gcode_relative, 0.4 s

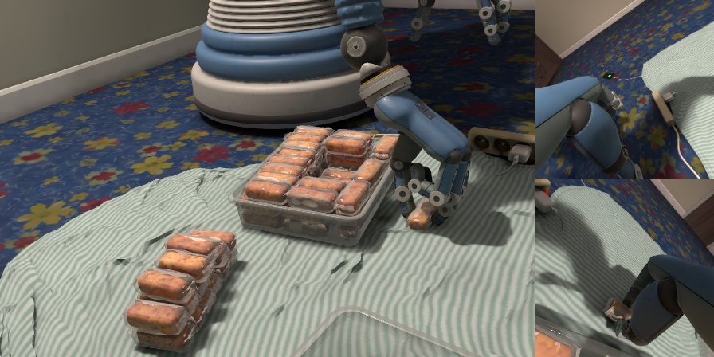R 556 -562 29, -8 -17 -98, 100 -7 -7, 11, tips 27 49 198, 28 103 200, 11 69 116, -19 65 102. L 498 -96 240, 0 0 -100, -100 0 0, 154, tips 26 17 196, 37 -167 198, 7 -168 200, -22 -169 194. Camera 761 -1419 546, -47 76 -45, 87 48 -9

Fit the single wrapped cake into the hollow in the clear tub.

T1 G91 G1 X0.0 Y0.7 Z46.9 A-0.1 B-0.1 C-5.2 S7.2
T1 M100 (middle) 0.1 0.4 -4.3
T1 M100 (ring) 0.0 1.5 -4.5
